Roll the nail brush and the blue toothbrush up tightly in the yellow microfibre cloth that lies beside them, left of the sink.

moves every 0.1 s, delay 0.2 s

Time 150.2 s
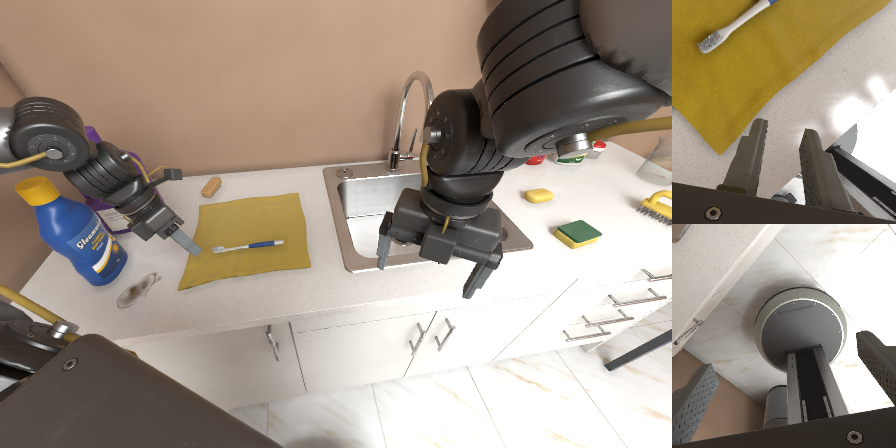C543 R534582306500600500591500459110e572478261 L427613345538593500574470439027e361538298

L534506494494500491500
L536503495494502492500
L537502495494504493500e512526521
L538499496495505493500e514519523
L538496496496506495500e517513527
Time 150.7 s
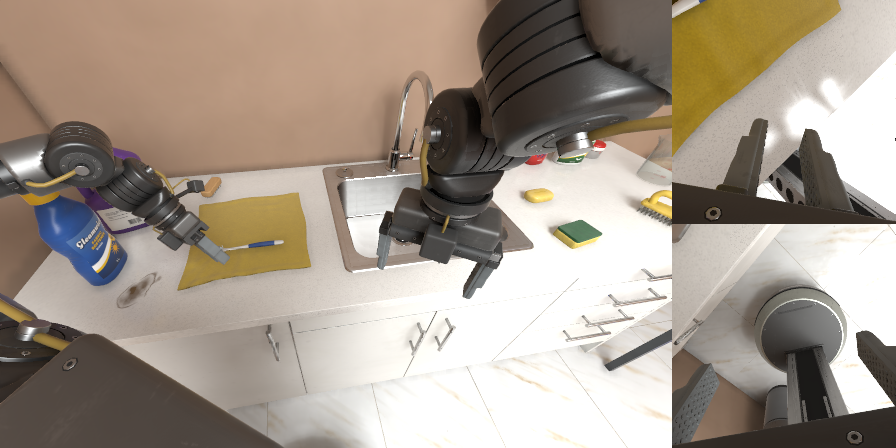C543 R534582306500600500591500459110e572478261 L443616342553585491568452444027e363555304

L537494495496507497500e520509528
L536491494496507499500e522503528
L534490495497508500500e524497528
L531489495499508501500e524493529
L527488496500508503500e526490527
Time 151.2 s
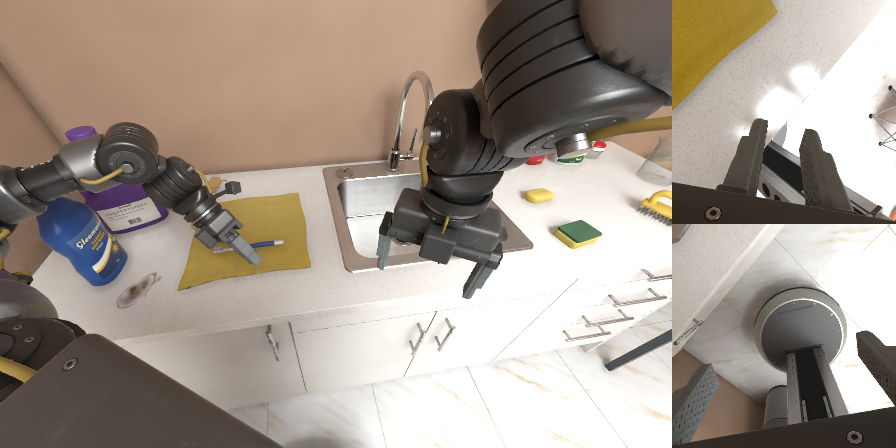C543 R534582306500600500591500459110e572478261 L462614340557579479558443442027e372561318

L523487496500508504500e526485525
L520487497501507506500e526477524
L516487499502506507500e526473520
L513486500503505508500e524472518
L509486501503505508500e523470514
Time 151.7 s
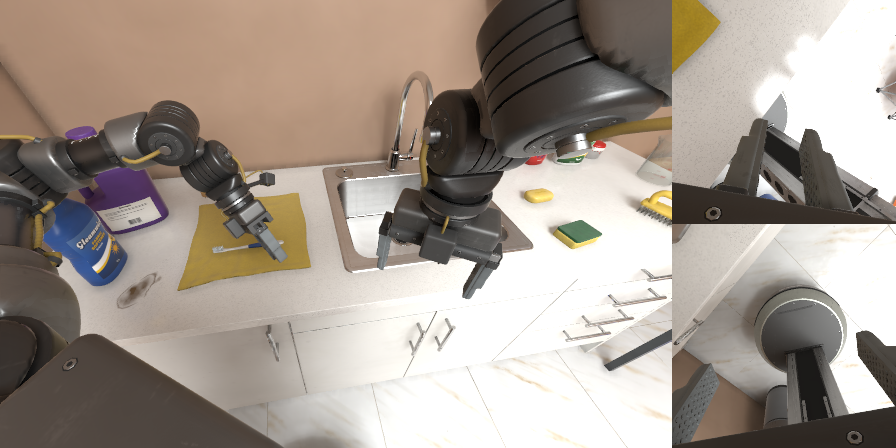C543 R534582306500600500591500459110e572478261 L475609338549582471553445435027e385555332

L506485502504504509500e522466511
L502485503505502510500e521464507
L500485504506501510500e519464504
L498485505506501510500e517464501
L496485506506500509500e516465498
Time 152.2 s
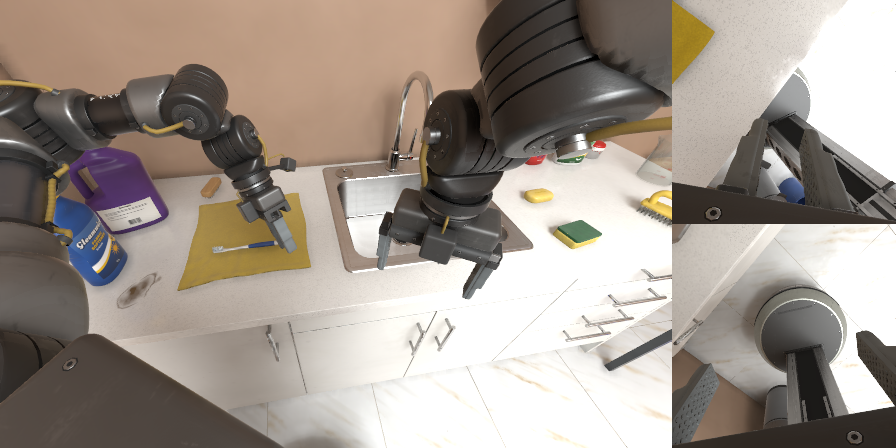C543 R534582306500600500591500459110e572478261 L479601338534590473555458428027e397538338

L494485507506499509500e515466496
L493485507506499509500e514468495
L492484508506498509500e513469493
L491484508506497508500e511471491
L491485507506497507500e509473490
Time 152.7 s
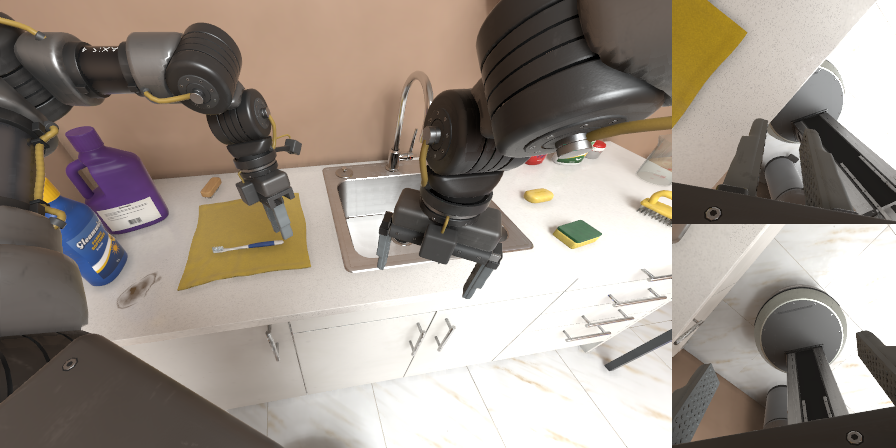C543 R534582306500600500591500459110e572478261 L477594342518597483561475424027e404521337

L491486506505497507500e508475490
L491487505505497506500e506478490
L492488505505497505500e506481491
L493489505504497504500e505484492
L494491504503498504500e505486493
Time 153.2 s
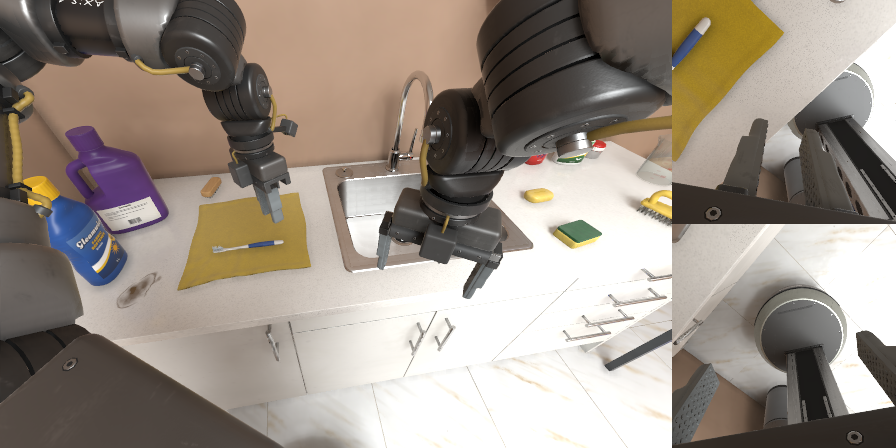C543 R534582306500600500591500459110e572478261 L472586345507600494567491426027e409507332

L495492503503498503500e504489493
L496494502502498502500e502492495
L497496501501499502500e501495497
L498498501e502497499
hold
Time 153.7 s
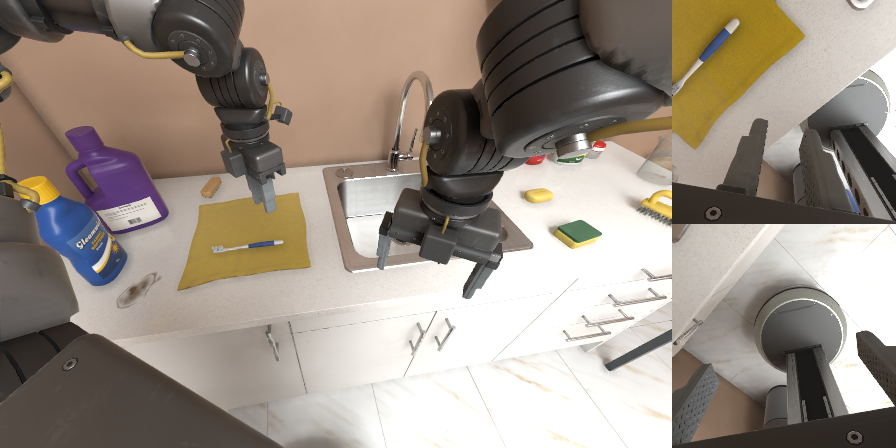C543 R534582306500600500591500459110e572478261 L469582347501600499570499429027e410501329

hold
hold
B500500502
B500500510
B500500523
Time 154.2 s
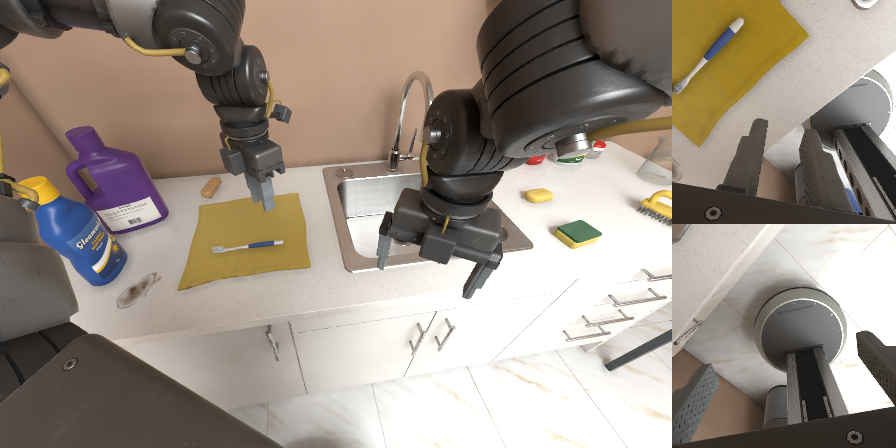C543 R534582306500600500591500459110e572478261 L469581348500600500570500429027e411500328

B500500538
L497500499 B500500550
R497500500 B500500560
B500500567
B500500572
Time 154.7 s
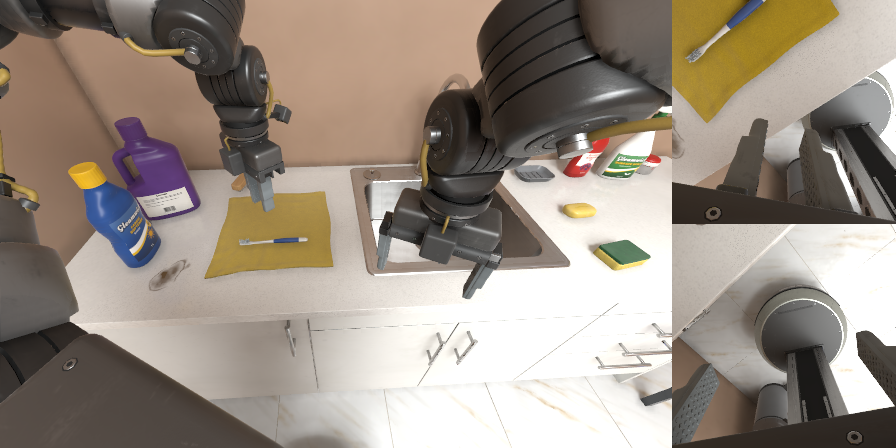C543 R534582306500600500591500459110e573478260 L468581347500600500570500429027e413500330

B500500575
B500500574
L499500500 B500500571
B500500565
B500500556
